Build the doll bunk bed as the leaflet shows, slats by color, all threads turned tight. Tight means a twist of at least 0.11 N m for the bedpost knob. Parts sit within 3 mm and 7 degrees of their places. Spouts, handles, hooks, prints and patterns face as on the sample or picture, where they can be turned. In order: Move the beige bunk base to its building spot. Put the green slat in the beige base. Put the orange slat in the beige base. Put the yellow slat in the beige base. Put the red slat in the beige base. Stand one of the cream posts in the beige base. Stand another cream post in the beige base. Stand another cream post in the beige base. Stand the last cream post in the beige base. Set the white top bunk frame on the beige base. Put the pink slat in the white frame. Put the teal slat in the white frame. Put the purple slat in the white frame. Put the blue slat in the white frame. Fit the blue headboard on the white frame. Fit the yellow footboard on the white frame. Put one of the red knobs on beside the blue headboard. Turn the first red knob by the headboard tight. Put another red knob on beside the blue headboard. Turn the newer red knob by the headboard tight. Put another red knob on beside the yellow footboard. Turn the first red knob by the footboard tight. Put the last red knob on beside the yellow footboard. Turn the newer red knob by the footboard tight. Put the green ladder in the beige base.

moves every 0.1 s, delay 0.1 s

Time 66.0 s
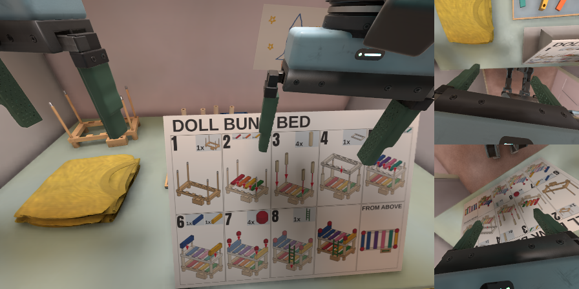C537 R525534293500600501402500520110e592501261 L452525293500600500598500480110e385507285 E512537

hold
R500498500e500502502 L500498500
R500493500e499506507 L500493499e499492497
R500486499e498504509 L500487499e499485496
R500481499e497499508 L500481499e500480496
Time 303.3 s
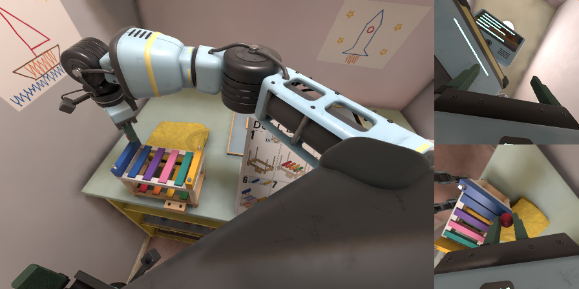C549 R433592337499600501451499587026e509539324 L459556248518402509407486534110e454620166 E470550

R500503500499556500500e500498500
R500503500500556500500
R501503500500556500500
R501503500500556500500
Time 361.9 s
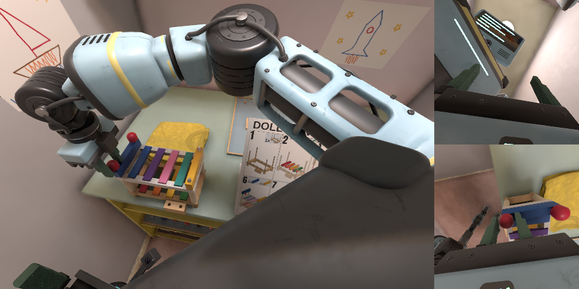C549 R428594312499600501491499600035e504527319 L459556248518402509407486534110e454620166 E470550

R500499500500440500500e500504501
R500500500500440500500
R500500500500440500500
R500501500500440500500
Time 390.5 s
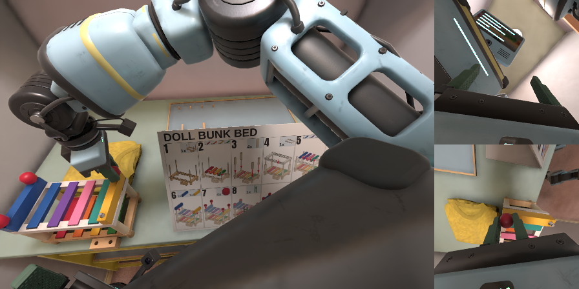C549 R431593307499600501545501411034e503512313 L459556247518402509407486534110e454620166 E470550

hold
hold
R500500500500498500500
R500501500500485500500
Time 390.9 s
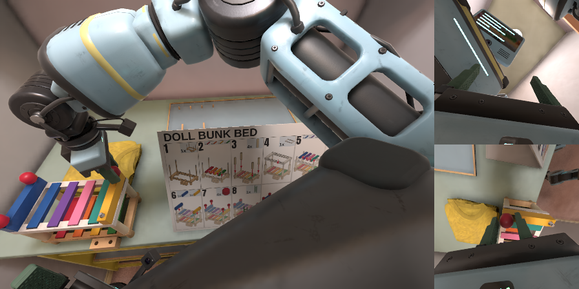C549 R430593307499600501546501411035e503512313 L459556247518402509407486534110e454620166 E470550

R501501500500469500500
R501501500500456500500
R500500500500447500500
R500500500500442500500
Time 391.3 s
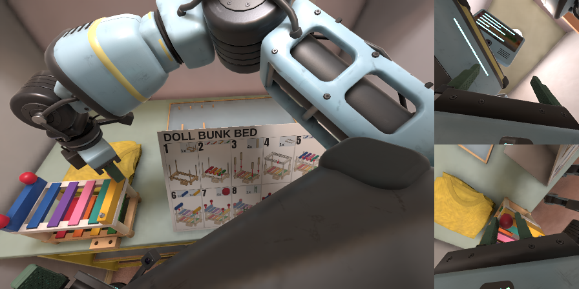C549 R431593307499600500588501453035e504516316 L459556247518402509407486534110e454620166 E470550

R500500500500441500500
R500500500500441500500
R500500500500442500500
R500500500500442500500e501507503
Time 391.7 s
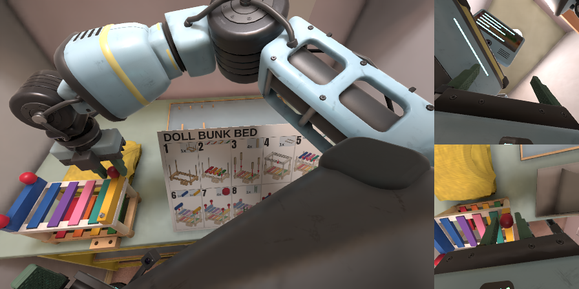C549 R431593307500600501593500537035e505521318 L459556247518402509407486534110e454620166 E470550

R500500500500441500500
R500500500500441500500
R500500500500441501500
R500500500500441501500
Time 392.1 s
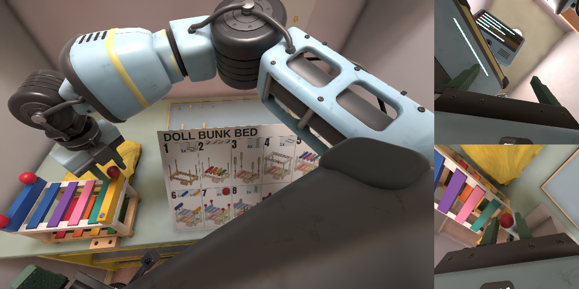C549 R431593307500600501531499595035e506524319 L459555247518402509407486534110e455620166 E470550

R500500500500441500500e500504501
R500500500500442500500
R499500500500442500500
R500501500500441500500
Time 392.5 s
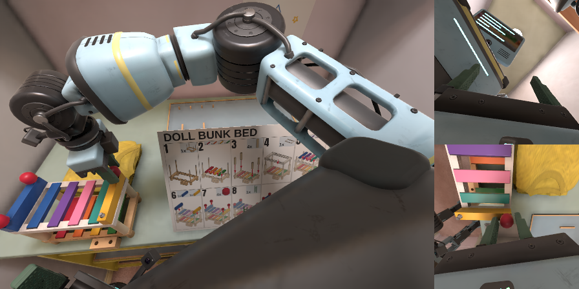C549 R431593307499600501447499585035e506527320 L459556248518402509407486534110e454620166 E470550

R500500501500441500500
R500500500500441500500
R500500500500442500500
R500499500500449500500
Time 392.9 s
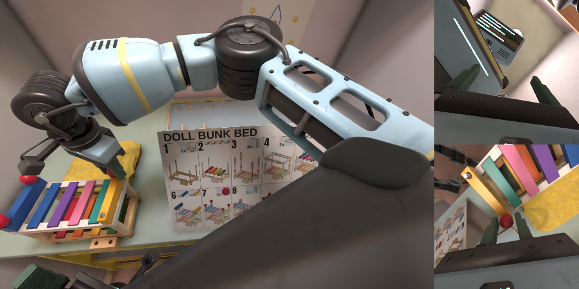C549 R431593307499600501401499514035e506530321 L459556248518402509407486534110e454620166 E470550

R500500500500459500500e500500500
R500500500500472500500
R500500500500484500465
R500501500500493500500
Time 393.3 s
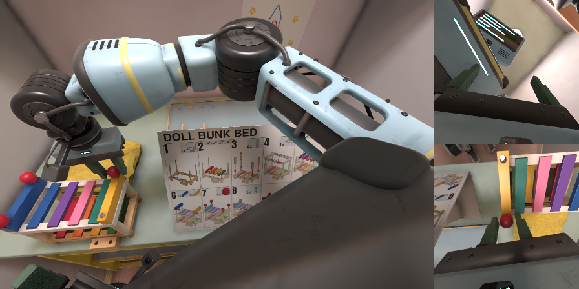C549 R431593307499600501405500470035e506530321 L459556248518402509407486534110e454620166 E470550

hold
R500500500
hold
hold
R500500500500516500500
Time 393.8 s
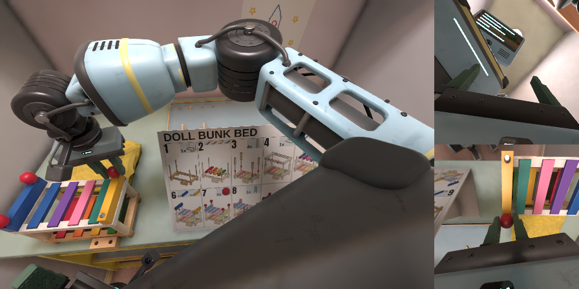C549 R431593307499600501405499468026e506530321 L459556248518402509407486534110e454620166 E470550

R500500500500533500500
R500500500500544500500
R500500500500550500500
R500500500500554500500
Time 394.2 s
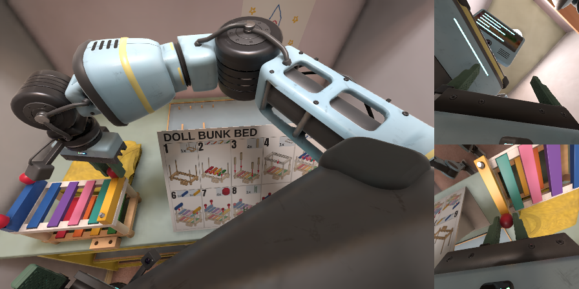C549 R431593307499600501404499528026e506529321 L459556248518402509407486534110e454620166 E470550

R500501500500554500500
R500501500500554500500e497492497
R500501500500554500500
R500501500500555500500
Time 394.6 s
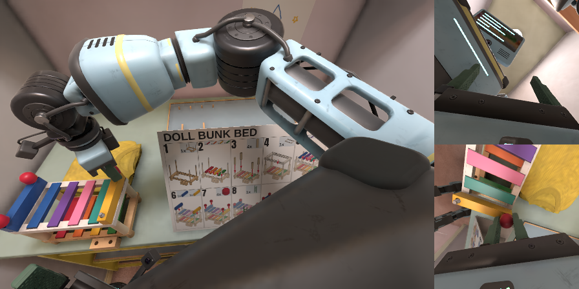C549 R431593307499600501453499588026e506526320 L459556248518402509407486534110e454620166 E470550

R500501500500554500500
R500501500500554500500
R500501500500554500500
R500501500500555500500
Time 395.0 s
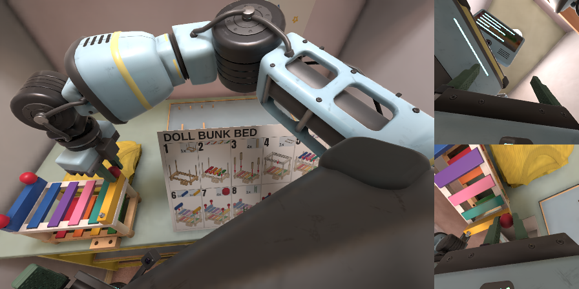C549 R431593307499600501531499595026e505524320 L459556248518402509407486534110e454620166 E470550

R500501500500555500500e497491496
R500501500500554500500
R500501500500554500500
R500501500500554500500
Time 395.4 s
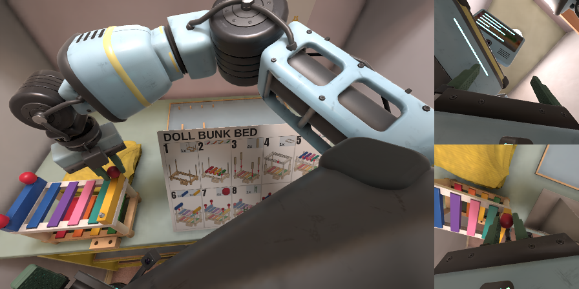C549 R431593307500600501590500543026e505520318 L459555247518402509407486534110e455620166 E470550

R500501500500554500500
R500501500500555500500
R500501500500555500500
R500501500500554500500e496488493
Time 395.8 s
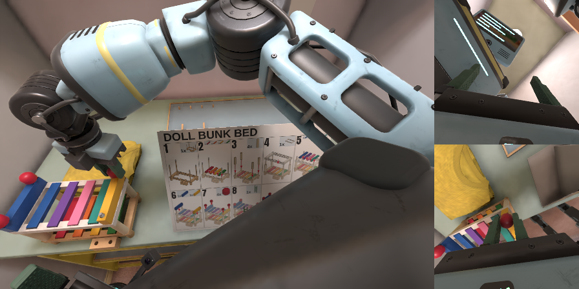C549 R431593307499600501593501464026e504517316 L459555247518402509407486534110e455620166 E470550

R500501499500552500500
R500501499500545500500
R500501499500535500500
R500501499500520500500
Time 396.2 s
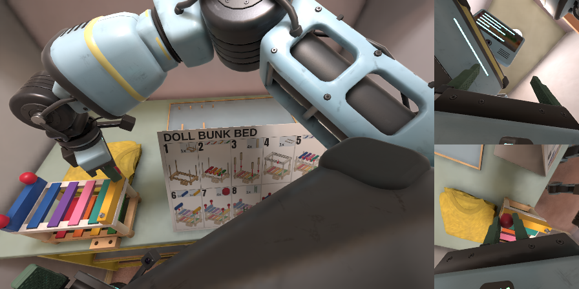C549 R431593307499600501551501414026e503513314 L459556248518402509407486534110e454620166 E470550

hold
hold
hold
R500501499500499500510
R500501499500499500509
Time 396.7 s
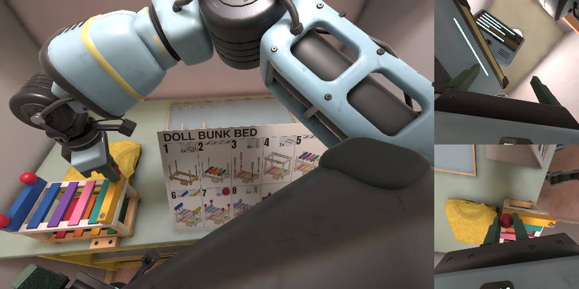C549 R431593307499600501546501411026e503512313 L459556248518402509407486534110e454620166 E470550

hold
hold
R500500501500491500500
R500500501500475500500
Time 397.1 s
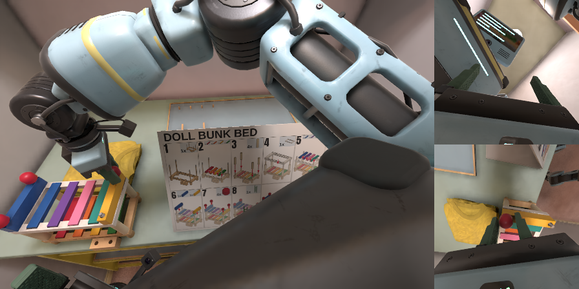C549 R431593307499600501547501412035e503513314 L459556248518402509407486534110e454620166 E470550

R500500500500459500500
R500500500500448500500
R500500500500443500500
R500500500500441500500
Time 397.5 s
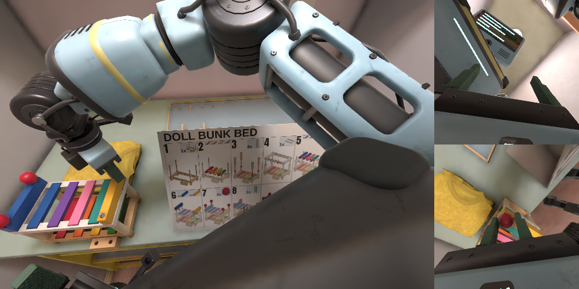C549 R431593307500600501591501458035e504517316 L459556248518402509407486534110e454620166 E470550

R500500500500441500500
R500499500500441500500
R500500501500441500500
R500500500500441500500e502506503
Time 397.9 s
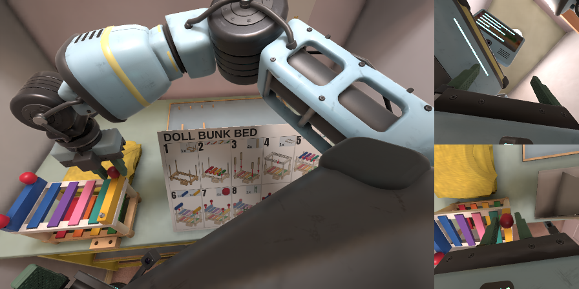C549 R431593307500600501591500542035e505522319 L459556248518402509407486534110e454620166 E470550

R500500500500442500500
R499499500500441500500
R500500500500441500500
R500501500500441500500
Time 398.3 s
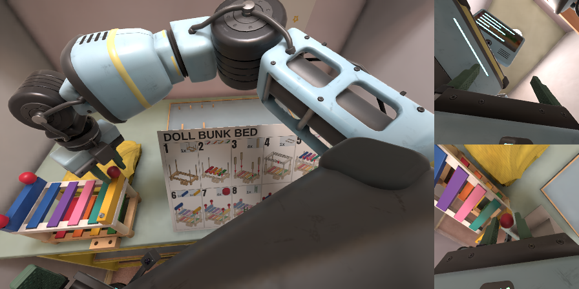C549 R431593307500600501526499597035e505525320 L459555247518402509407486534110e455620166 E470550

R500500500500441500500e502505502
R500500500500441500500
R500500500500441500500
R500500500500441500500
